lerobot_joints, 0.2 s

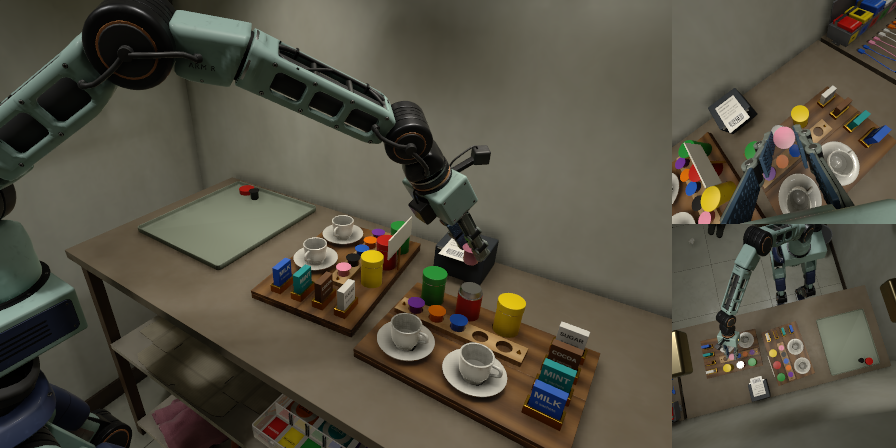R joints 57 50 15 69 5 30 -28, 580 -539 1001, 51 -25 -82, -45 -90 0, 34. Torso joints 386. Base. Camera -111 -747 1424, 71 51 -49, 58 -81 -1
{"j1.pos": 57.4, "j2.pos": 50.5, "j3.pos": 14.9, "j4.pos": 68.8, "j5.pos": 5.1, "j6.pos": 29.6, "j7.pos": -28.3, "grip.pos": 24, "t1.pos": 386.0, "forward.pos": 0.0, "left.pos": 0.0, "turn_left.pos": 0.0}

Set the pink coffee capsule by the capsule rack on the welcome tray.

{"j1.pos": 58.2, "j2.pos": 55.1, "j3.pos": 14.0, "j4.pos": 62.1, "j5.pos": 5.0, "j6.pos": 31.7, "j7.pos": -28.6, "grip.pos": 23, "t1.pos": 386.1, "forward.pos": 0.0, "left.pos": 0.0, "turn_left.pos": 0.0}
